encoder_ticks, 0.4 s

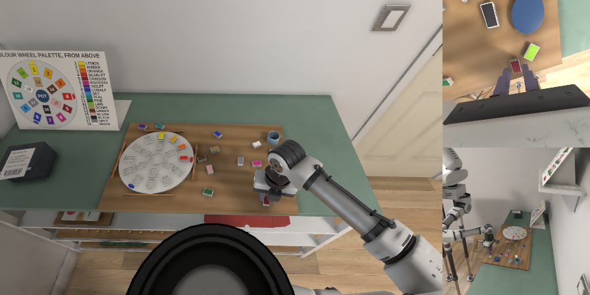R joints 107 80 -104 138 73 -88 48, 494 -186 51, 1 0 -100, -29 -96 -1, 27. Torso joints 685. Base. Head -7 53. Camera 244 -9 668, 60 -7 -80, -12 -99 0
3268,2955,870,3613,2880,1047,2600,27,685,0,0,2048,1969,2652

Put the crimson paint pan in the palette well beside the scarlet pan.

3265,2956,859,3608,2873,1055,2593,27,685,0,0,2048,1970,2652
